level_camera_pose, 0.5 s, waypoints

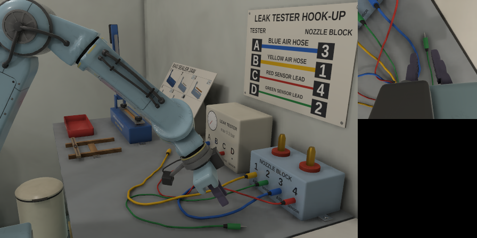R 93 354 650, 54 84 -2, -5 1 -100, 26. Base. Camera 432, 0 27 96, 100 0 0
R523589413554584498495501400026 B500500500

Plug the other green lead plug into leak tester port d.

R519590412553584494489500401026
